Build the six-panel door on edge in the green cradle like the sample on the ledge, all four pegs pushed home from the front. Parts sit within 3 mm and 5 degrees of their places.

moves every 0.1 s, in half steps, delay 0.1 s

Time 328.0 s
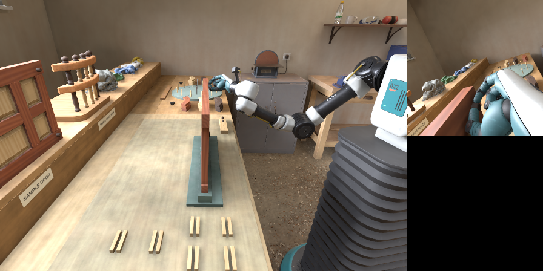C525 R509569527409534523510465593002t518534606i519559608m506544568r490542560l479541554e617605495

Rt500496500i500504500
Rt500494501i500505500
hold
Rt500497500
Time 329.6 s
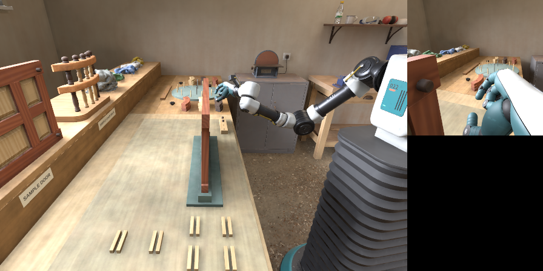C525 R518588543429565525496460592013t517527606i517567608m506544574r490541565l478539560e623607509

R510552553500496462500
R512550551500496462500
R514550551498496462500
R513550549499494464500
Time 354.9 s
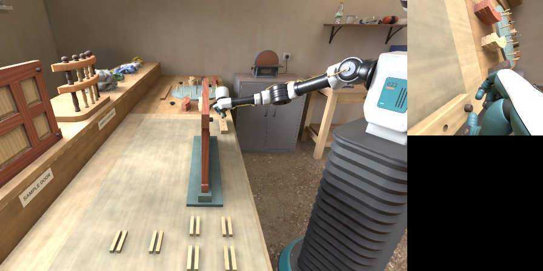C525 R533638599540589524450499586012t517528607i517566608m506544574r491540566l479539559e604583540

R512514502t500502499i500498499m500500499
Rt500501500i500499500m500500501
Ri500498500m500500499
Rt501502499i501496499m500500497r499500497l500501498
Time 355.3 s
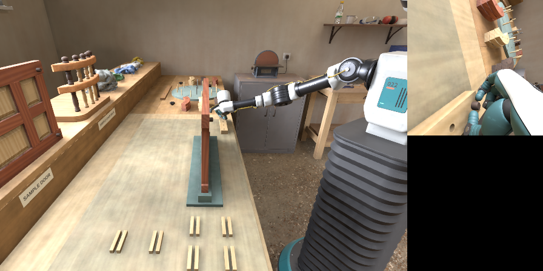C525 R535641600539589524450499587008t517530606i518564607m506543574r491540566l479539559e605584540

Rt501503499i501495499l501500497
Rt501503499m500500497
Rt500503499i500497499m500500497r500500497l501501497
Ri500497500m500500497l501500498
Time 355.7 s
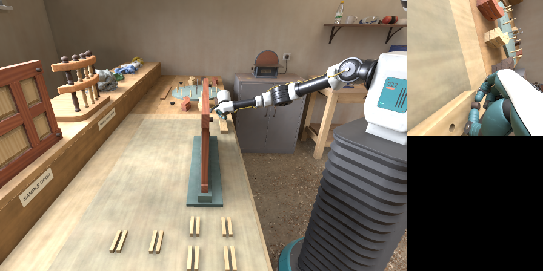C525 R535641600540589524450499587004t518533605i518560606m506543570r490540562l479539556e605584540

Rt500502500m500500497r500500497l500500498
R505492495m500500497r500501497l500500498
R505490495m500500497l500500498
R504486497t500502499i500497499m500500497r500501497l500501498
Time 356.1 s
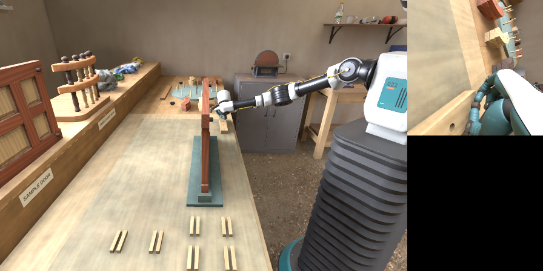C525 R535641599540589523450499587002t518534605i518560607m506543566r490541559l479539554e605584541

R504478497m500501498r500501498
R506470497t500501500i500498500m500501500r500501500l500501500
R506466497m500501502l500501501
R506462497m500500503r500500502l500500502
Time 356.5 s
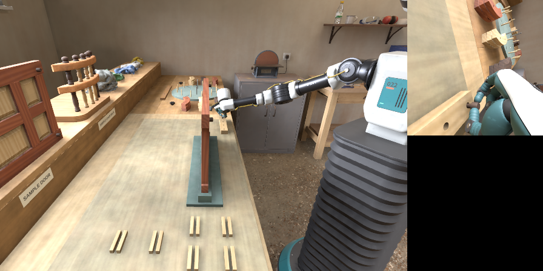C525 R535637600540589524450499586003t518534606i518559607m506544564r490542558l478540552e606582543

R503468495t500502500i500497499r500500502
R506474497
R506486497
hold
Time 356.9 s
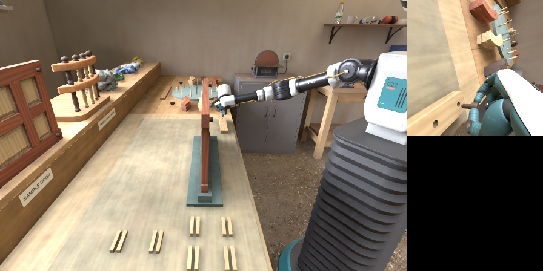C525 R535632599540589524450499587002t518534606i518559608m506544567r490542560l478540554e608579547

hold
R498492488505502507500
R493488479513504516500
R490488471520504523500
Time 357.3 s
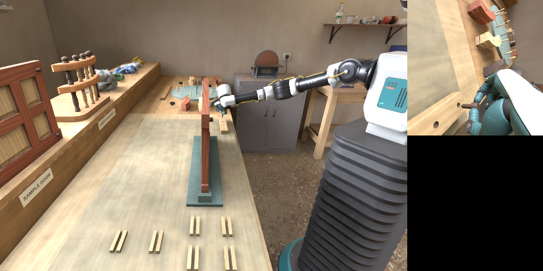C525 R533631598535590527451493587002t518534606i518559608m506544567r490542560l478540554e609578548

R489488467520504527500
R490490463519504532500
R490490461517502534500
R494494456515500534500
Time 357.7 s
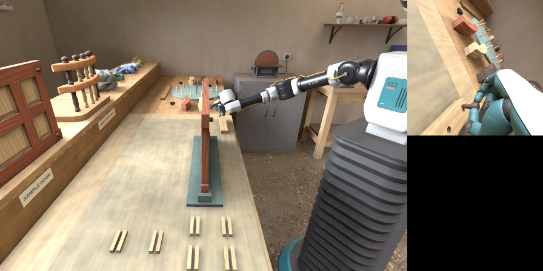C525 R530630592519591537456474586002t518534606i518559608m506544567r490542560l478540554e613578551

R495496454511500535500
R499496452509498535500
R501496449508496537500
R506498443506496538500
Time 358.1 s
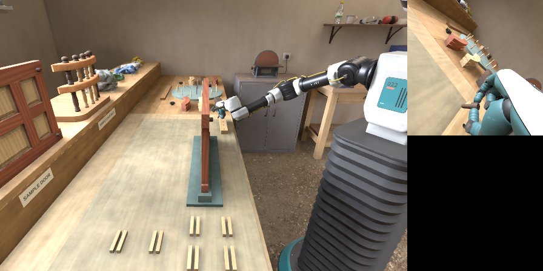C525 R528630583496589545464457583002t518534606i518559608m506544567r490542560l478540554e618579554

R509500438504496538500
R514498433499496536500
R518498429497494535500
R523496422495494535500
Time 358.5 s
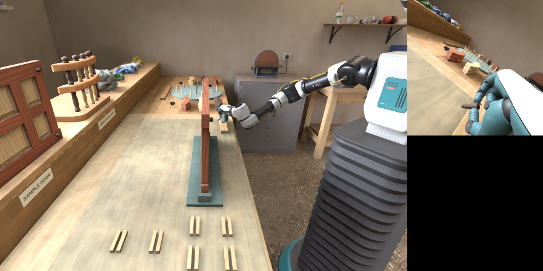C525 R530630568468583545476447581002t518534606i518559608m506544567r490542560l478540554e625584555

R528498415491494536500
R533496410487494534500t501503499
R537494408485494533500i501496498r500500499
R538494414484496529500t501504498m500500499l501501499
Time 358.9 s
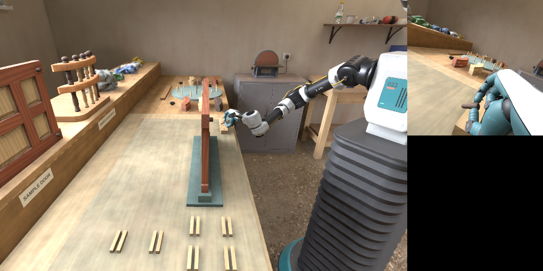C525 R534629553449577539485448584002t518534606i518559608m506544567r490542560l478540554e630590553

R532494429485496522500t500504498i501495498m500500498r500501498l500501498
R518494457490498514500m500500497r500501498
R506496483r500501498l500501498
R499498496t500503499i500497498m500501499
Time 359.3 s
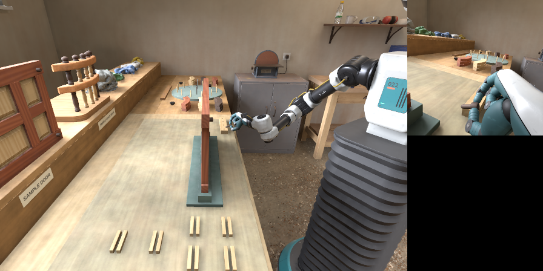C525 R539628540438572531490454588002t518534606i519558608m506544564r490543558l478541552e637599548

Rt500502499i500498498m500500501r499500500l501500501
Rm500500502r500499502l501499502
Rm500499503
Rr500499502l500499502
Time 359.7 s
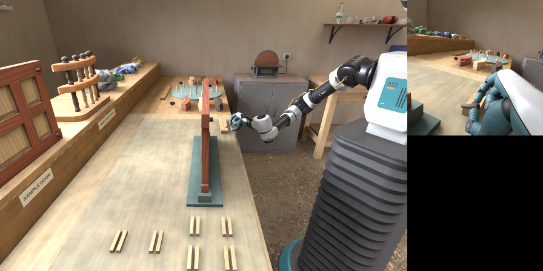C525 R539628540438572531490454588002t518534606i518559607m506544566r490542559l479541553e637599548

R497500496
hold
R498500498
hold
hold
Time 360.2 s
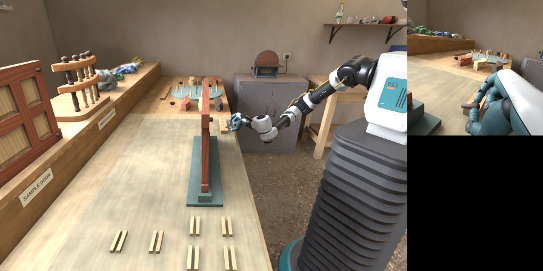C525 R539629540438572531490454588002t518534606i518559607m506543567r490541560l478540554e637600547

hold
B502502502
B508510508
B517521517
B526533526
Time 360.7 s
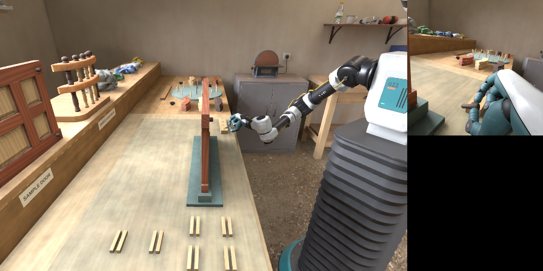C525 R538629537438572529489454588002t518534606i518559607m506543567r490541560l478540554e636600545

R497494482 B532542533
B535547537
B537549539
B534545536
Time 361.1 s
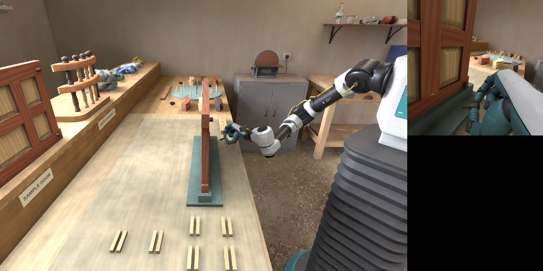C525 R529629497435572524480454586002t518534606i518559607m506543567r490541560l478540554e627601519

B529539531
B522529524
B514517514
hold
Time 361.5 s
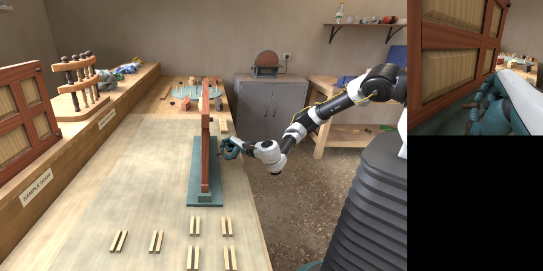C525 R524629465433572519473453584002t518534606i518559607m506543567r490541560l478540554e620600494

hold
R501498504498498500500
R502496498
hold
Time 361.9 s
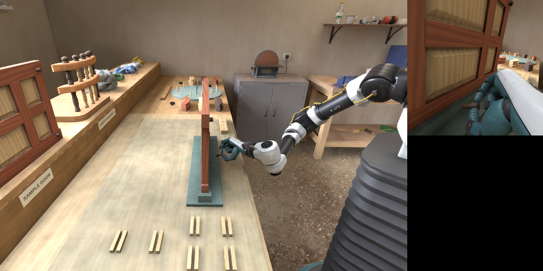C525 R524629466433572517472454584002t518534606i518559607m506543567r490541560l478540554e619599492

hold
hold
hold
hold
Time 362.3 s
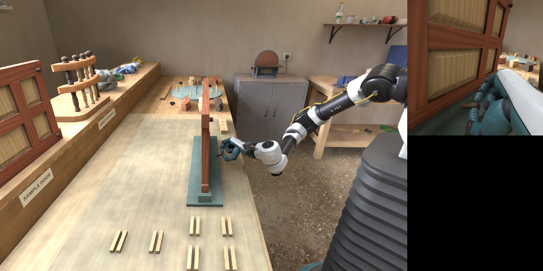C525 R524629465433572517472454584002t518534606i518559607m506543567r490541560l478540554e620599492

hold
R501500478491502505500
R502502457481504511500
R501506439474506516500
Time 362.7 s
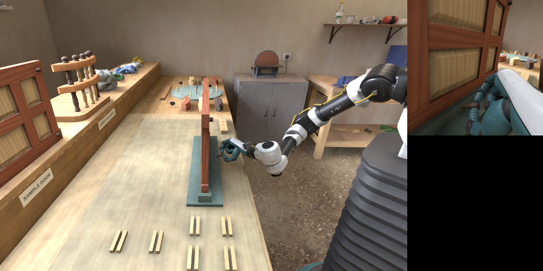C525 R524629463431571515474457587002t518534606i518559607m506543567r490541560l478540554e620601491

R502506429470506519500
R501506425468508519500
R501508423466508519500
R500508421468510519500
